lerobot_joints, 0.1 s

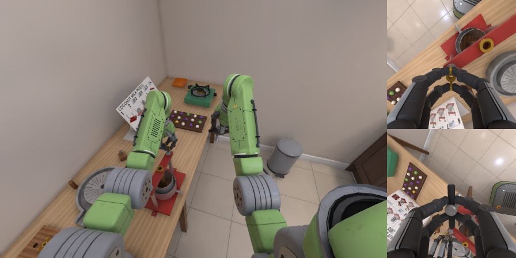R joints 12 2 79 47 129 143 -69, 592 -287 342, 31 2 -95, -95 -5 -31, 7, tips 18 -11 146, 18 12 146, -18 12 146, -18 -12 146. L joints -24 56 4 47 130 135 81, 642 -54 244, 1 -1 -100, -30 95 -2, 0, tips 19 5 146, 18 -9 146, -18 -7 146, -18 7 146. Torso joints 818. Base. Camera 115 -26 849, 69 -21 -69, -29 -96 0
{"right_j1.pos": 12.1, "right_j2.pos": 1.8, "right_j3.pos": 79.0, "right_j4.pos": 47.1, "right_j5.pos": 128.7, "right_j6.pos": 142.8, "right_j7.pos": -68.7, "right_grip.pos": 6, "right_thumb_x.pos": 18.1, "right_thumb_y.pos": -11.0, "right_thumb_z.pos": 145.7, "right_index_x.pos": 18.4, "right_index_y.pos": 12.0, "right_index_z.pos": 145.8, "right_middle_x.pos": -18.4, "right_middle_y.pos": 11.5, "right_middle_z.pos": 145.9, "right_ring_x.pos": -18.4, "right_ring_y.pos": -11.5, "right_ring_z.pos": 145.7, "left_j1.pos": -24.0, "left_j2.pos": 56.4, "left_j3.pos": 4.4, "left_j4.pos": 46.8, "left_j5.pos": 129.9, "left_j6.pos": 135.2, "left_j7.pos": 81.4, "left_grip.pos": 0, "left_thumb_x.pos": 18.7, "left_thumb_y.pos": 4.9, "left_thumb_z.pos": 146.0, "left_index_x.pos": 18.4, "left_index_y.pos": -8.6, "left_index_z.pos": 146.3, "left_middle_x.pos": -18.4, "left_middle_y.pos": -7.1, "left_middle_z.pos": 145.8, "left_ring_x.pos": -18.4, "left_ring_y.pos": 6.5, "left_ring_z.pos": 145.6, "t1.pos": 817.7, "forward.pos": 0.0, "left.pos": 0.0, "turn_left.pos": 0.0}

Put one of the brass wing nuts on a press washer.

{"right_j1.pos": 12.0, "right_j2.pos": 1.9, "right_j3.pos": 79.0, "right_j4.pos": 47.1, "right_j5.pos": 128.7, "right_j6.pos": 142.8, "right_j7.pos": -68.6, "right_grip.pos": 0, "right_thumb_x.pos": 18.1, "right_thumb_y.pos": 13.3, "right_thumb_z.pos": 131.9, "right_index_x.pos": 19.4, "right_index_y.pos": -26.8, "right_index_z.pos": 118.9, "right_middle_x.pos": -18.4, "right_middle_y.pos": -25.6, "right_middle_z.pos": 120.7, "right_ring_x.pos": -18.4, "right_ring_y.pos": 24.4, "right_ring_z.pos": 123.6, "left_j1.pos": -24.3, "left_j2.pos": 55.3, "left_j3.pos": 4.5, "left_j4.pos": 47.5, "left_j5.pos": 129.8, "left_j6.pos": 135.4, "left_j7.pos": 81.5, "left_grip.pos": 0, "left_thumb_x.pos": 18.7, "left_thumb_y.pos": -21.3, "left_thumb_z.pos": 129.1, "left_index_x.pos": 18.4, "left_index_y.pos": 31.4, "left_index_z.pos": 117.3, "left_middle_x.pos": -18.4, "left_middle_y.pos": 29.6, "left_middle_z.pos": 118.9, "left_ring_x.pos": -18.4, "left_ring_y.pos": -29.3, "left_ring_z.pos": 119.9, "t1.pos": 817.8, "forward.pos": 0.0, "left.pos": -0.1, "turn_left.pos": 0.0}
